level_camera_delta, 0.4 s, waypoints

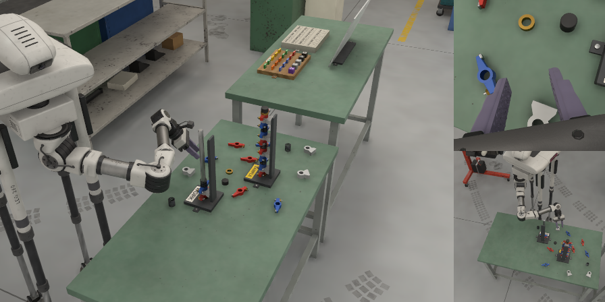R -152 1241 1743, 61 79 3, 6 -1 -100, 44. Base. Camera 1354, -1 58 82, 100 2 0

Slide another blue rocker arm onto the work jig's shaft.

R523539585501513486500 B500500500
